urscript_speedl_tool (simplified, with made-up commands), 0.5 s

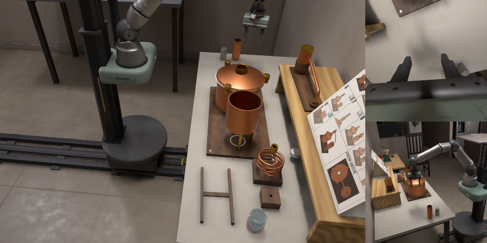R 342 672 1341, 0 100 -1, -94 0 34, 59. Base. Camera 1596, 1 67 75, 100 -1 0

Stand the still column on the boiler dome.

speedl(in_tool([-0.227, 0.107, 0.040, 0.00, 0.00, -1.35]), a=5)
rq_move(117)
set_base([0.000, 0.000, 0.000])
